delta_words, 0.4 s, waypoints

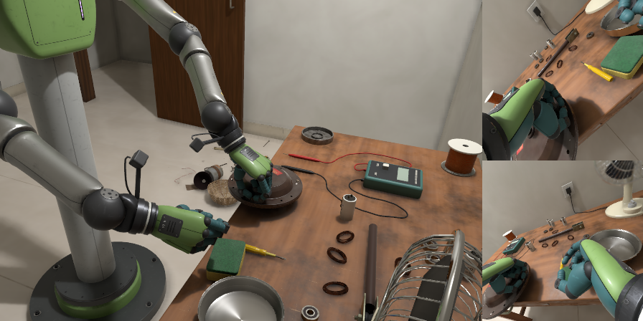R -42 497 618, 53 50 68, 80 -3 -60, 5, tips 18 33 107, 18 61 108, 6 44 74, -10 40 66, -22 39 59. L 40 553 767, 8 100 -4, -83 9 56, 0, tips 18 -35 106, 19 -55 108, 6 -43 72, -10 -40 64, -21 -39 58. Camera 1318, 1 50 87, 100 -1 0

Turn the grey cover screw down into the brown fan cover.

R right 0 open 1t500499500i500500500m500500500r500500500l500500500 L left 1 near 1 tipnear 1 cw 17t500501500i500499500l500500500
